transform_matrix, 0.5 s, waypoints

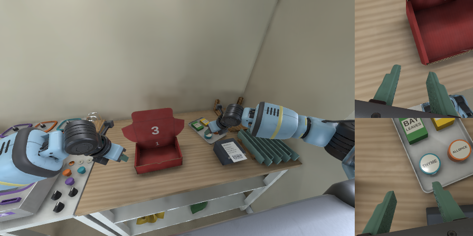R 540 -297 984, 47 8 -88, 18 -98 1, 55. L 434 159 1021, 31 -16 -94, -47 -88 -1, 40. Base. Camera 105 -17 1450, 78 -15 -61, -19 -98 0
right matrix: 0.862 0.184 0.473 0.540 0.167 -0.983 0.080 -0.297 0.479 0.010 -0.878 0.984; gripper: 0.055
left matrix: 0.827 -0.469 0.311 0.434 -0.442 -0.883 -0.158 0.159 0.349 -0.007 -0.937 1.021; gripper: 0.040
base: 0.000 0.000 0.000

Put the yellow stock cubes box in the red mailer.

right matrix: 0.891 0.273 0.364 0.602 0.252 -0.962 0.105 -0.403 0.378 -0.002 -0.926 0.983; gripper: 0.054
left matrix: 0.830 -0.470 0.301 0.435 -0.443 -0.883 -0.157 0.159 0.339 -0.003 -0.941 1.020
